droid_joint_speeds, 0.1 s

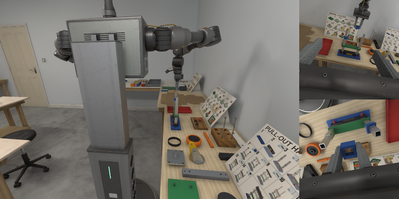R joints 101 59 -119 126 -71 -7 -114, 393 -376 1082, 0 0 -100, 100 -3 0, 29. L joints 82 47 -119 110 13 25 -113, 469 73 1188, 0 -99 -15, -100 0 0, 110. Torso joints 936. Base. Camera -683 -277 1353, 94 11 -33, 11 -99 -2

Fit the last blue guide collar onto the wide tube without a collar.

[-0.01, -0.02, 0.00, -0.04, 0.01, 0.02, -0.02, 1.00, -0.01, -0.01, 0.01, -0.04, 0.00, 0.03, 0.02, 0.00, 0.000, -0.211, 0.000, -0.01]
